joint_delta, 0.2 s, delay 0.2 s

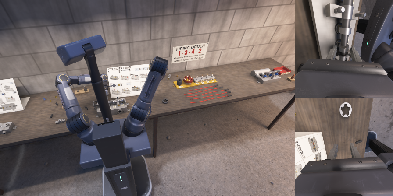R joints 29 12 9 106 -24 58 -99, 381 -387 174, 0 0 -100, -100 -1 0, 40. L joints 8 63 46 88 -37 88 -34, 380 36 102, -54 1 -84, -84 0 54, 43. Torso joints 575. Base. Camera -635 -103 1037, 72 -16 -68, -23 -97 -2

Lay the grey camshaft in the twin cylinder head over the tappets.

R500500500499500501500500 L498501499492503508497501 B500500500
